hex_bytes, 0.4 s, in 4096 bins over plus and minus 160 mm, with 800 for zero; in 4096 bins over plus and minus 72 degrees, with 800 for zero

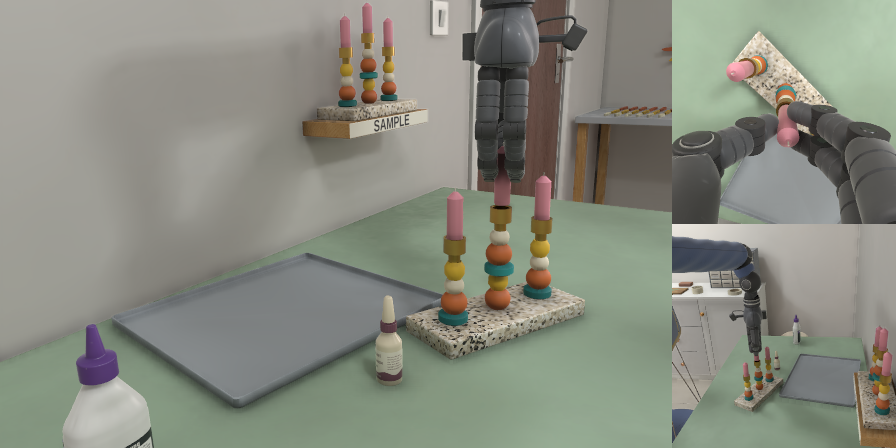R 199 130 710, 1 100 0, -35 0 -94, 7, tips 0 -16 177, 15 12 178, -15 15 178. Base. Camera 343, -1 27 96, 100 4 0

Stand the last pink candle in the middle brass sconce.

7F77FE8647FD7F6800FFF800800800800800800800800800800800800
